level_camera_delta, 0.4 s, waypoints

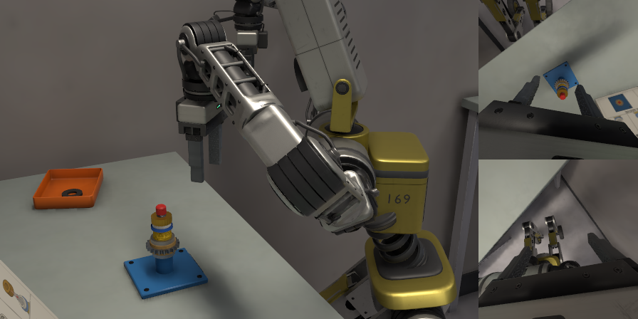R 19 377 1435, 0 100 0, 8 0 100, 110. L -58 399 956, 0 100 0, -32 0 -95, 70. Base. Camera 607, 0 38 93, 100 1 0

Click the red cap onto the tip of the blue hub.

done
